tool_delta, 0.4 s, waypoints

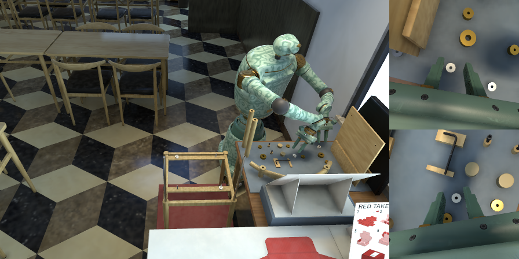R 689 1151 1211, -42 86 -27, -54 0 84, 33. L 881 1153 1301, 7 86 -50, -99 0 -14, 36. Base. Camera 1976, 3 65 76, 100 -5 0

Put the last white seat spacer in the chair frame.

R473498542501499499500 L477499541500500500500 B500500500
